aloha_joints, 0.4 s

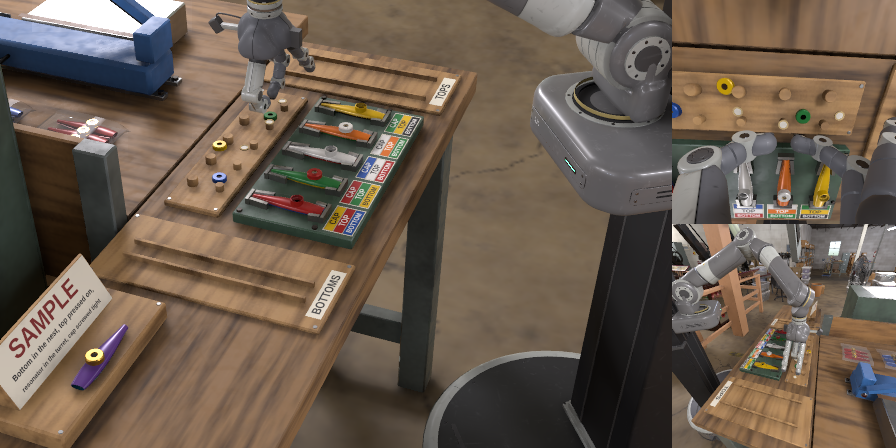R joints -1 57 -58 93 33 71 32, 531 -364 49, -1 -2 -100, -55 -83 2, 16, tips 0 -21 158, 30 125 157, 0 18 160, -30 125 157. Torso joints 793. Base. Camera 790 1213 976, -19 -78 -60, -97 23 1
[-0.014, 0.993, -1.005, 1.623, 0.577, 1.248, 0.550, 0.11, 0.000, -0.021, 0.158, 0.030, 0.125, 0.157, 0.000, 0.018, 0.160, -0.030, 0.125, 0.157, 0.793, 0.000, 0.000, 0.000]

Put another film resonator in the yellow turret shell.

[-0.006, 1.049, -0.987, 1.629, 0.651, 1.207, 0.531, 0.11, 0.000, -0.022, 0.157, 0.030, 0.125, 0.157, 0.000, 0.019, 0.160, -0.030, 0.125, 0.157, 0.794, 0.000, 0.000, 0.000]
